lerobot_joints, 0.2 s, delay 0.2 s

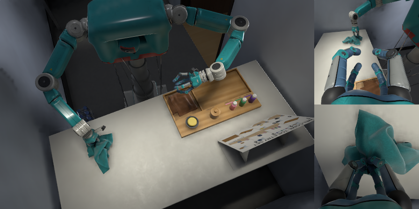R joints 63 50 -77 74 -98 70 -116, 524 -317 61, 0 0 -100, 89 -46 0, 6, tips 0 -8 126, 11 0 125, 0 11 125, -10 0 125. L joints 43 78 -45 111 -30 51 -120, 403 195 331, 0 -94 -34, -70 -24 67, 40, tips 0 27 123, 27 0 123, 0 -26 123, -26 0 123. Torso joints 539. Base. Camera 993 62 1355, -44 1 -90, 16 99 -6
{"right_j1.pos": 62.5, "right_j2.pos": 50.2, "right_j3.pos": -77.0, "right_j4.pos": 73.9, "right_j5.pos": -97.8, "right_j6.pos": 70.1, "right_j7.pos": -116.2, "right_grip.pos": 5, "right_thumb_x.pos": 0.0, "right_thumb_y.pos": -7.9, "right_thumb_z.pos": 125.6, "right_index_x.pos": 10.6, "right_index_y.pos": 0.0, "right_index_z.pos": 124.6, "right_middle_x.pos": 0.0, "right_middle_y.pos": 11.4, "right_middle_z.pos": 124.9, "right_ring_x.pos": -9.9, "right_ring_y.pos": 0.0, "right_ring_z.pos": 125.0, "left_j1.pos": 43.4, "left_j2.pos": 77.8, "left_j3.pos": -44.8, "left_j4.pos": 111.3, "left_j5.pos": -30.2, "left_j6.pos": 51.0, "left_j7.pos": -120.1, "left_grip.pos": 32, "left_thumb_x.pos": 0.0, "left_thumb_y.pos": 26.8, "left_thumb_z.pos": 123.3, "left_index_x.pos": 26.6, "left_index_y.pos": 0.0, "left_index_z.pos": 123.3, "left_middle_x.pos": 0.0, "left_middle_y.pos": -26.5, "left_middle_z.pos": 123.3, "left_ring_x.pos": -26.5, "left_ring_y.pos": 0.0, "left_ring_z.pos": 122.9, "t1.pos": 539.3, "forward.pos": 0.0, "left.pos": 0.0, "turn_left.pos": 0.0}

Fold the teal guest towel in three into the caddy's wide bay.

{"right_j1.pos": 66.6, "right_j2.pos": 54.6, "right_j3.pos": -75.2, "right_j4.pos": 79.9, "right_j5.pos": -95.2, "right_j6.pos": 75.4, "right_j7.pos": -114.1, "right_grip.pos": 0, "right_thumb_x.pos": 0.0, "right_thumb_y.pos": 15.5, "right_thumb_z.pos": 110.6, "right_index_x.pos": -17.6, "right_index_y.pos": 0.0, "right_index_z.pos": 104.9, "right_middle_x.pos": 0.0, "right_middle_y.pos": -17.8, "right_middle_z.pos": 105.1, "right_ring_x.pos": 18.4, "right_ring_y.pos": 0.0, "right_ring_z.pos": 104.4, "left_j1.pos": 43.4, "left_j2.pos": 77.8, "left_j3.pos": -44.8, "left_j4.pos": 111.3, "left_j5.pos": -30.2, "left_j6.pos": 51.0, "left_j7.pos": -120.1, "left_grip.pos": 32, "left_thumb_x.pos": 0.0, "left_thumb_y.pos": 26.8, "left_thumb_z.pos": 123.4, "left_index_x.pos": 26.5, "left_index_y.pos": 0.0, "left_index_z.pos": 123.3, "left_middle_x.pos": 0.0, "left_middle_y.pos": -26.4, "left_middle_z.pos": 123.4, "left_ring_x.pos": -27.2, "left_ring_y.pos": 0.0, "left_ring_z.pos": 123.2, "t1.pos": 539.3, "forward.pos": -0.1, "left.pos": 0.0, "turn_left.pos": 0.0}
